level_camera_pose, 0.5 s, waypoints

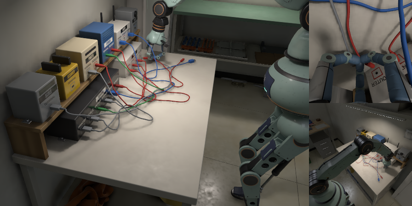R 9 547 1269, -17 99 -1, -98 -17 -5, 0, tips 0 -9 131, 7 3 133, -4 1 132. Base. Camera 565, 2 54 84, 100 -4 0
R502637567483599499402483495000t500500500i500500500m500500500 B500500500

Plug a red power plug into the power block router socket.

R500635568472596500404472500001t500509494i482491485m514493487
